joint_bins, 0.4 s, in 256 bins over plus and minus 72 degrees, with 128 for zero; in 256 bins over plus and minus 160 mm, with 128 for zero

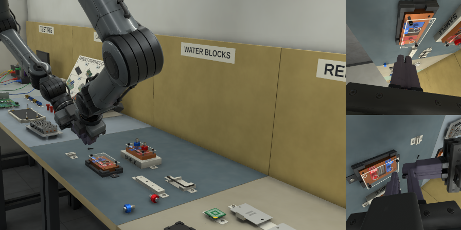R joints 15 42 -86 109 -1 -27 -93, 237 4 121, 26 65 -72, -21 76 61, 18. L joints 17 47 -87 107 0 -18 -2, 242 34 106, 26 -67 -70, 94 0 34, 2. Torso joints 646. Base. Camera -278 -1084 505, 59 76 -25, 79 -61 3

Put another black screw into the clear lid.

128 128 128 128 128 128 128 1 128 128 128 128 128 128 128 50 128 128 128 128
